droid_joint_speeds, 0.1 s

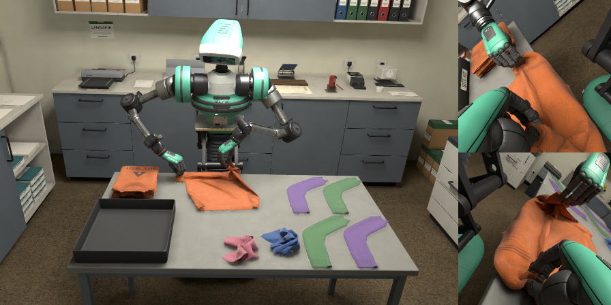R joints -18 67 -7 119 97 -57 -71, 296 -226 27, 1 10 -99, 10 99 10, 0, tips 16 47 121, 23 61 126, 3 59 126, -13 52 122, -28 54 109. L joints 30 35 -48 126 59 -85 -26, 306 29 94, 1 14 -99, 0 99 14, 0, tips 13 -50 119, 21 -58 125, 4 -60 126, -13 -53 122, -28 -55 109. Torso joints 317. Base. Camera 2068 -86 1012, -90 6 -44, 5 100 3

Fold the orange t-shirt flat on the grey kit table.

[0.00, 0.00, 0.00, 0.00, 0.00, 0.00, 0.00, 1.00, 0.000, 0.000, 0.000, 0.000, 0.000, 0.000, 0.000, 0.000, 0.000, 0.000, 0.000, 0.000, 0.000, 0.000, 0.000, 0.05, -0.26, -0.25, -0.23, -0.25, 0.03, 0.04, 1.00, 0.000, 0.000, 0.000, 0.000, 0.000, 0.000, 0.000, 0.000, 0.000, 0.000, 0.000, 0.000, 0.000, 0.000, 0.000, 0.000, 0.000, 0.000, 0.00]
